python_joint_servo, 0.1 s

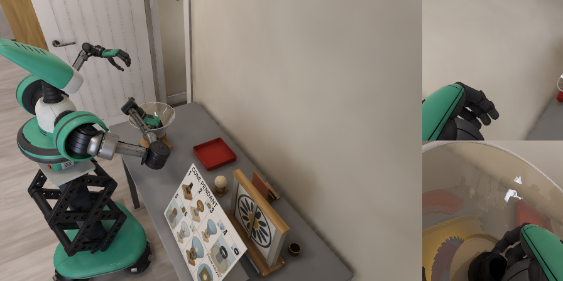R joints 64 36 -74 123 29 -109 98, 434 -80 112, 0 1 -100, 90 -44 0, 36, tips 16 12 125, 15 81 125, 6 45 63, -10 43 56, -22 41 51. L joints 30 44 13 105 99 -75 -36, 508 264 338, 37 -52 -77, -45 63 -63, 35, tips 15 -22 124, 21 -72 125, 4 -72 125, -12 -72 121, -28 -75 109. Torso joints 265. Base. Camera -211 -1158 1141, 53 53 -66, 72 -69 2
right.servo_j([1.113, 0.622, -1.287, 2.154, 0.507, -1.895, 1.715])
right.gripper.move(0.036)
right.move_thumb(0.016, 0.012, 0.125)
right.move_index(0.015, 0.081, 0.125)
right.move_middle(0.006, 0.045, 0.063)
right.move_ring(-0.010, 0.043, 0.056)
right.move_little(-0.022, 0.041, 0.051)
left.servo_j([0.529, 0.762, 0.221, 1.841, 1.733, -1.305, -0.625])
left.gripper.move(0.035)
left.move_thumb(0.015, -0.022, 0.124)
left.move_index(0.021, -0.072, 0.125)
left.move_middle(0.004, -0.072, 0.125)
left.move_ring(-0.012, -0.072, 0.121)
left.move_little(-0.028, -0.075, 0.109)
torso.move(0.265)
base.move(0.000, 0.000, 0.000)

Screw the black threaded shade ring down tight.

right.servo_j([1.150, 0.803, -1.314, 2.238, 0.582, -1.534, 1.341])
right.gripper.move(0.045)
right.move_thumb(0.016, 0.006, 0.125)
right.move_index(0.015, 0.089, 0.125)
right.move_middle(0.006, 0.044, 0.068)
right.move_ring(-0.010, 0.041, 0.058)
right.move_little(-0.021, 0.039, 0.053)
left.servo_j([0.531, 0.762, 0.221, 1.840, 1.734, -1.305, -0.625])
left.move_thumb(0.015, -0.021, 0.124)
